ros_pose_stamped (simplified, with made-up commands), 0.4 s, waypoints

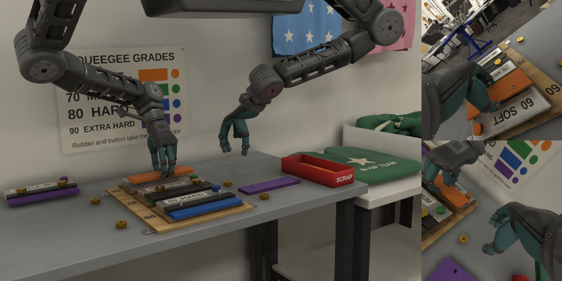R 203 -188 946, 0 0 -100, 99 10 0, 54, tips 15 12 125, 24 82 126, 7 82 126, -10 40 66. L 272 17 907, -1 0 -100, 100 -8 -1, 45, tips 15 -17 124, 24 -77 125, 6 -77 125, -10 -43 56. Base. Camera -773 578 1236, 80 -56 -21, -58 -82 -3
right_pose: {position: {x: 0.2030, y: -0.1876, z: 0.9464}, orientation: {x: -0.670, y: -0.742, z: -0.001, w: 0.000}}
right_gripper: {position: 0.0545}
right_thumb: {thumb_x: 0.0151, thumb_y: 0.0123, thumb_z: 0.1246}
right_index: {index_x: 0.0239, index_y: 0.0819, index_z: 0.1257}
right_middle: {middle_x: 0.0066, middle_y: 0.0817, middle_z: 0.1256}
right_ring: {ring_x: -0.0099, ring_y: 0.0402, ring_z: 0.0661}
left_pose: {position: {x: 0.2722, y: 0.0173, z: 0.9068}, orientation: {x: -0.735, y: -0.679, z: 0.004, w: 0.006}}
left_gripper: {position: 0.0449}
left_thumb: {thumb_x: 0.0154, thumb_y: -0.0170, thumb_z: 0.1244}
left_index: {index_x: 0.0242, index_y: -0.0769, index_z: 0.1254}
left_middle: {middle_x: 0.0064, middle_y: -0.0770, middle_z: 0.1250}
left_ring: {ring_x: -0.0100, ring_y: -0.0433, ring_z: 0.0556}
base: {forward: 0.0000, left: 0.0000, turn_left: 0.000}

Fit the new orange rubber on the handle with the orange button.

right_pose: {position: {x: 0.2031, y: -0.1881, z: 0.9462}, orientation: {x: -0.670, y: -0.742, z: -0.001, w: 0.000}}
right_gripper: {position: 0.0264}
right_thumb: {thumb_x: 0.0151, thumb_y: 0.0261, thumb_z: 0.1247}
right_index: {index_x: 0.0240, index_y: 0.0658, index_z: 0.1259}
right_middle: {middle_x: 0.0066, middle_y: 0.0657, middle_z: 0.1258}
right_ring: {ring_x: -0.0099, ring_y: 0.0402, ring_z: 0.0654}
left_pose: {position: {x: 0.2724, y: 0.0173, z: 0.9010}, orientation: {x: -0.735, y: -0.678, z: 0.000, w: 0.000}}
left_gripper: {position: 0.0303}
left_thumb: {thumb_x: 0.0154, thumb_y: -0.0220, thumb_z: 0.1244}
left_index: {index_x: 0.0242, index_y: -0.0749, index_z: 0.1254}
left_middle: {middle_x: 0.0063, middle_y: -0.0750, middle_z: 0.1250}
left_ring: {ring_x: -0.0100, ring_y: -0.0429, ring_z: 0.0559}
